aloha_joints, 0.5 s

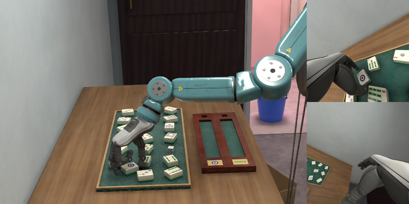R joints 124 -2 -59 66 68 -114 61, 470 24 1391, 0 0 -100, 100 0 0, 96, tips 15 -12 123, 21 106 124, 4 106 125. L joints 30 41 -11 63 14 -62 50, 524 569 831, 0 0 -100, -62 -78 0, 36, tips 15 -11 124, 15 -82 125, 6 -43 74. Torso joints 357. Base. Camera 33 1584 1424, 35 -87 -35, -93 -36 -5
[0.529, 0.711, -0.200, 1.104, 0.241, -1.076, 0.875, 0.38, 0.015, -0.011, 0.124, 0.015, -0.082, 0.125, 0.006, -0.043, 0.074, 2.162, -0.039, -1.034, 1.148, 1.189, -1.990, 1.064, 1.00, 0.015, -0.012, 0.123, 0.021, 0.106, 0.124, 0.004, 0.106, 0.125, 0.357, 0.000, 0.000, 0.000]

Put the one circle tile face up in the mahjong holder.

[0.509, 0.713, -0.190, 1.136, 0.243, -1.093, 0.893, 0.25, 0.015, -0.019, 0.124, 0.015, -0.072, 0.125, 0.006, -0.043, 0.075, 2.162, -0.039, -1.034, 1.148, 1.189, -1.990, 1.065, 1.00, 0.015, -0.012, 0.123, 0.021, 0.106, 0.124, 0.004, 0.106, 0.125, 0.357, 0.000, 0.000, 0.000]
